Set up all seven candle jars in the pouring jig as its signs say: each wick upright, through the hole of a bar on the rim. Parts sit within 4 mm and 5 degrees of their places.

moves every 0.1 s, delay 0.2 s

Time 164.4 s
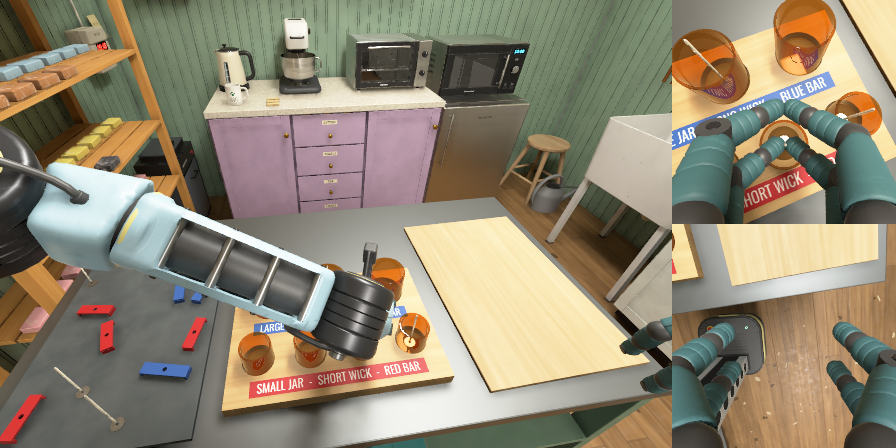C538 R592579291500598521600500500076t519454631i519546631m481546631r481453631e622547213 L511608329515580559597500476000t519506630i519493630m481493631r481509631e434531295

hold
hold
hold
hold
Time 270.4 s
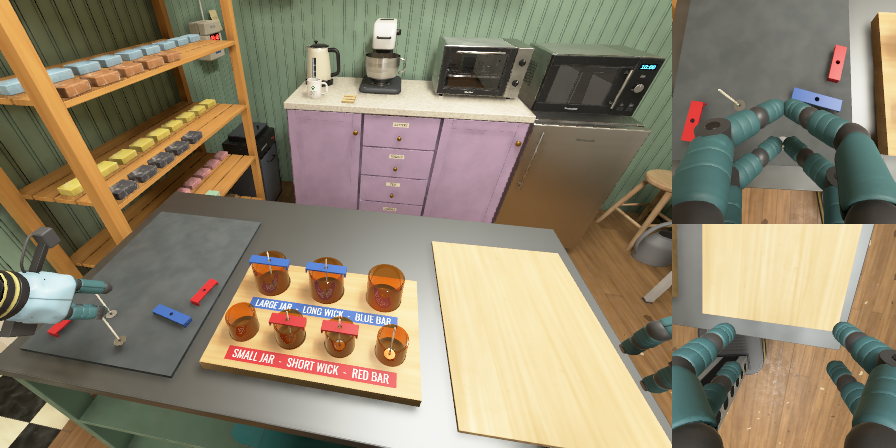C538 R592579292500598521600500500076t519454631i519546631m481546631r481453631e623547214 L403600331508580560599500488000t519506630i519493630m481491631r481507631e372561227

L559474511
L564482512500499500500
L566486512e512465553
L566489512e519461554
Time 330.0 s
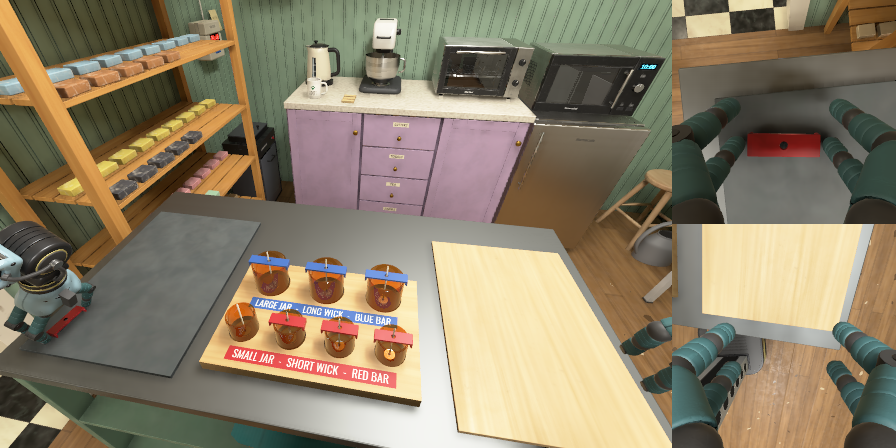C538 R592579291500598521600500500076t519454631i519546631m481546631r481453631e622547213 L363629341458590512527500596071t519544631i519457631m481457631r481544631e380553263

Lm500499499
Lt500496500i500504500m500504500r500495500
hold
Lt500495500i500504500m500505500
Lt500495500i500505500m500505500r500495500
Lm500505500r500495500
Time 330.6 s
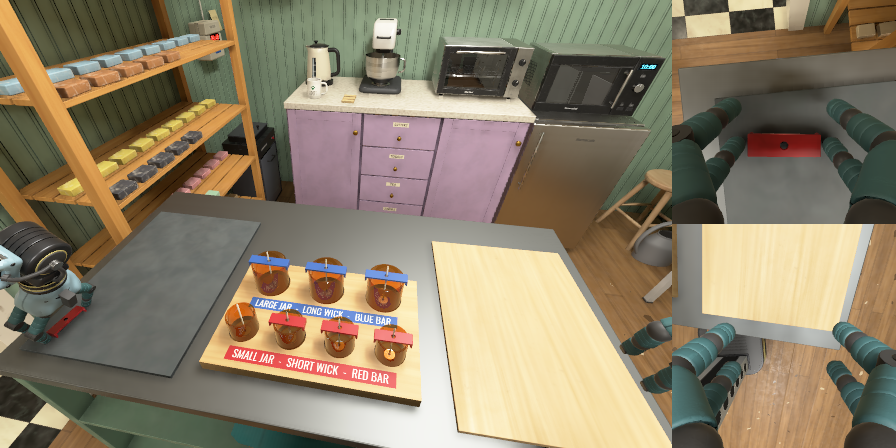C538 R592579291500598521600500500076t519454631i519546631m481546631r481453631e622547213 L362629341458590512527500596064t519540631i519459631m481458631r481542631e379553263

Lt500497500i500506500m500506500r500493500
Lt500488498i500518497m500520497r500480497
Lt500481496i500529493m500531493r500469493
L501499499500501500500t500503500i500496500m500502500r500498500
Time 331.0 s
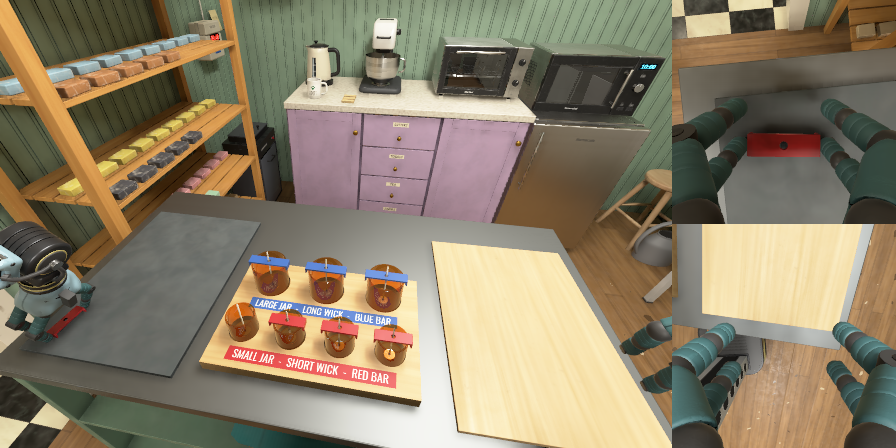C538 R592579291500598521600500500076t519454631i519546631m481546631r481453631e622547213 L362629341458590512527500596050t519534631i519467631m481462631r481538631e379553263

L509495499500504500500
L518490498500508500500m500502500
L531485498500514500500r500497501
L541482497500518500500m500504500
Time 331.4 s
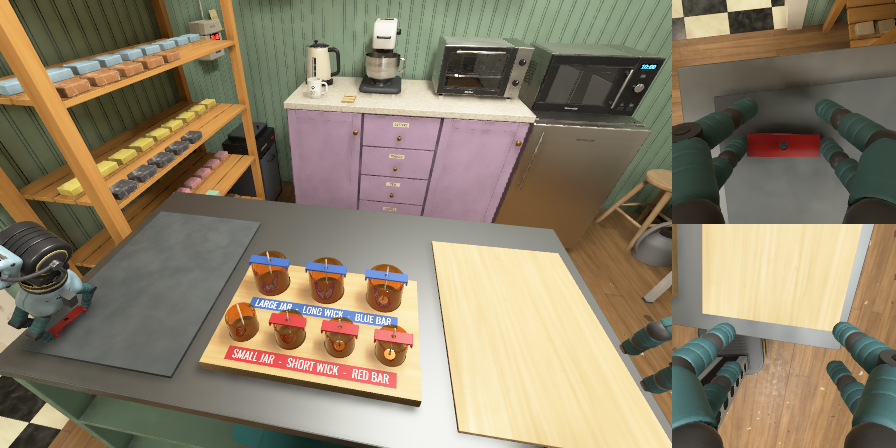C538 R592579291500598521600500500076t519454631i519546631m481546631r481453631e623547213 L365628341458590513531500595052t519535631i519467631m481461631r481539631e379553262

L548482496500521500500r500496500e496494490
L549482496500523500500m500505500r500495500e497493492
L550483497500523500500e498493494
L550484497500523499500m500506500r500494500e499493496
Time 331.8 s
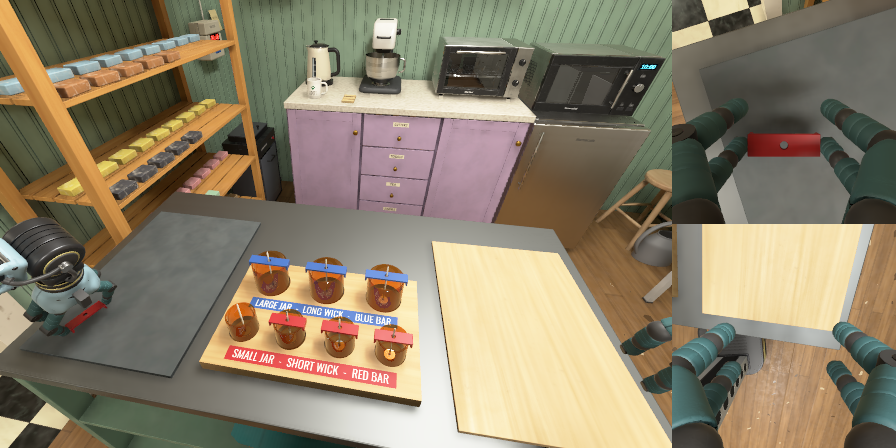C538 R592579291500598521600500500076t519454631i519546631m481546631r481453631e622547213 L380622340462590523552500585056t519536631i519464631m481461631r481539632e377551258

L550484497500523499500e500496499
L550484497500524499500r500494499e501495501
L551483497500524500500m500506500r500493499
L551483497500523500500m500507500
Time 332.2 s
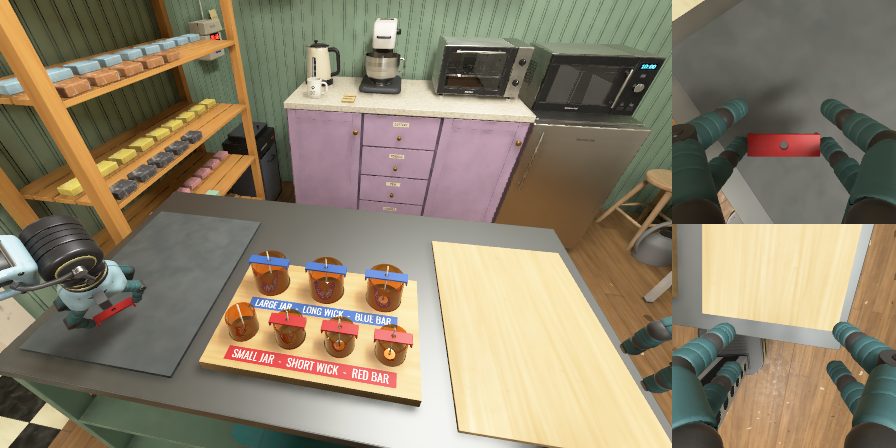C538 R592579291500598521600500500076t519454631i519546631m481546631r481453631e622547213 L398616340470590533574500567056t519536631i519464631m481462631r481539632e377549257

L550483496500523499500r500493499
L550484497499523499500m500508499r500493499
L550483497499523499500
L550483497500523500500m500509499r500492499
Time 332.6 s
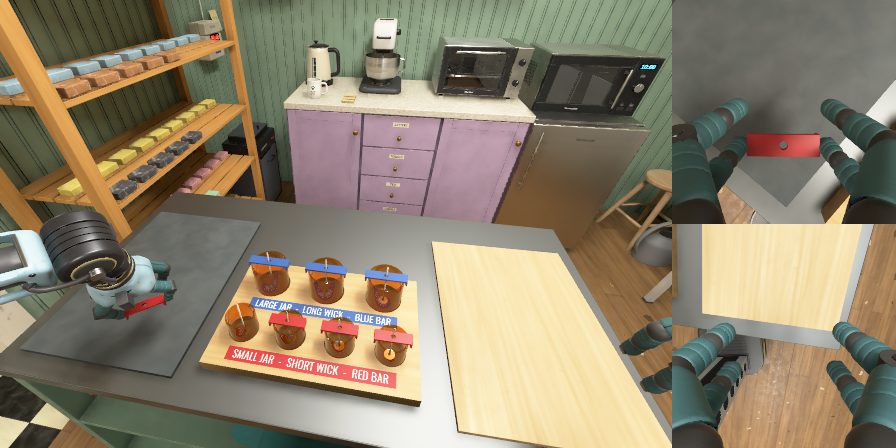C538 R592579291500598521600500500076t519454631i519546631m481546631r481453631e622547213 L416611339480590540590500544056t519536631i519464631m481461631r481538631e378547260

L550483497500523500500e510487514
L550484497500524499500m500509499
L550485497500524499500r500491499
L550488497500523499500
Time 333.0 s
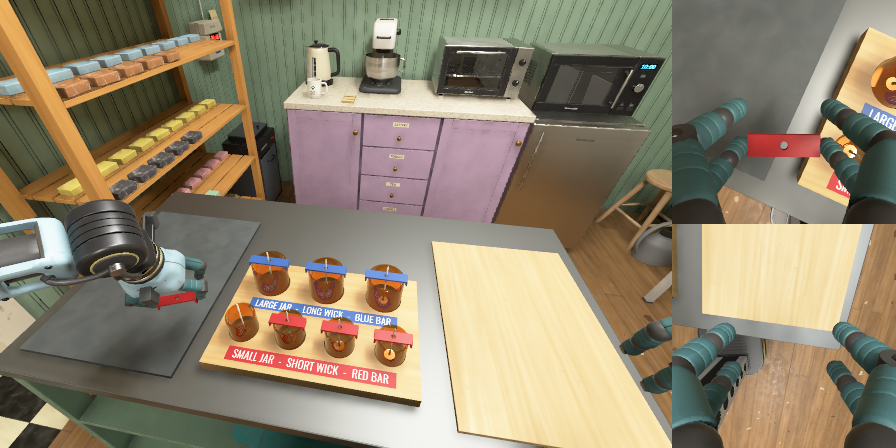C538 R592579291500598521600500500076t519454631i519546631m481546631r481453631e622547213 L434605339492590543598501518056t519537631i519464631m481462631r481538631e382543265

L548493497500522499500m500510499r500490499
L544500497500520499500
L533508498500515499500
L520514498r500489500
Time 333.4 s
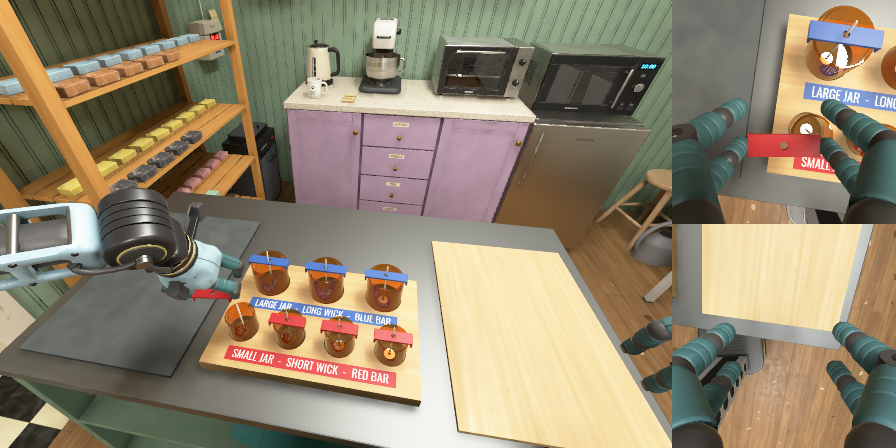C538 R592578291500598521600500500076t519454631i519546631m481546631r481453631e622547213 L451602338504590544600500491056t519537631i519464631m481462631r481538631e387540271

L508512499m500511499
L502507499500501500500
hold
Lr500488499
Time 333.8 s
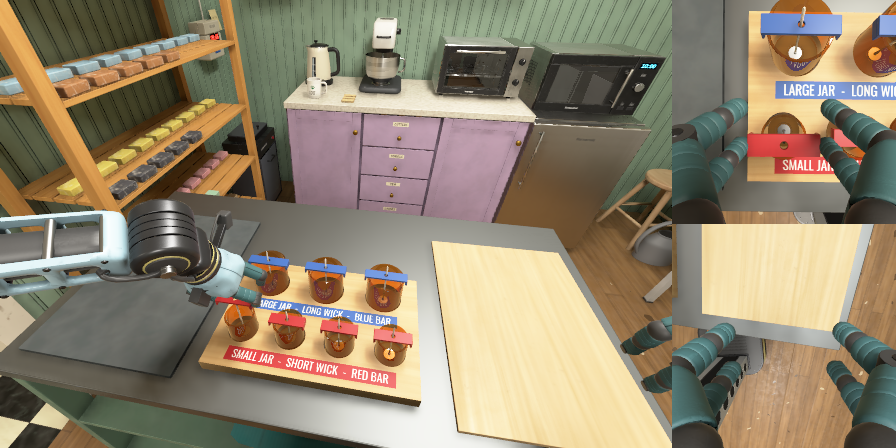C538 R592579291500598521600500500076t519454631i519546631m481546631r481453631e622547213 L456606338507590543599500484056t519537631i519464631m481462631r481538631e389541274

Lm500512499
hold
Lr500487498
Lm500513498
L498500499
hold
Lr500487498
Lr500486498
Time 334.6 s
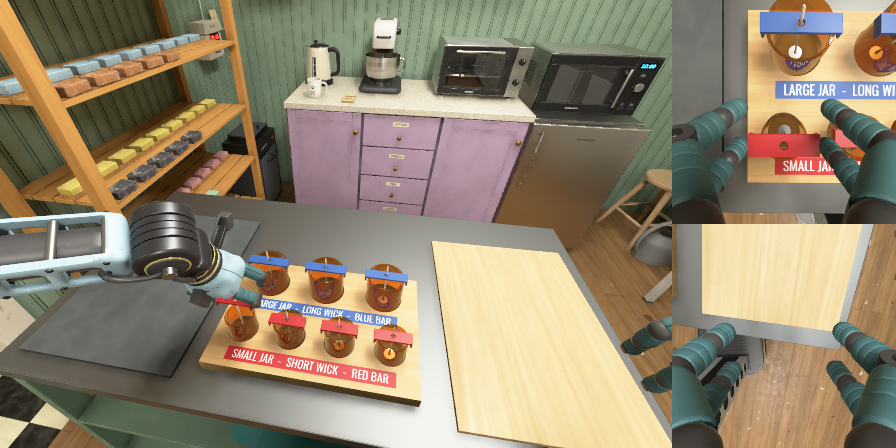C538 R592579291500598521600500500076t519454631i519546631m481546631r481453631e622547213 L456606338507590543599500483056t519537631i519464631m481462631r481538631e389542274

Lm500514498
hold
L500500498r500486498
L500500498500501500500
L501502498m500515499r500485498
L500503498e500498500
L500506498e501499501
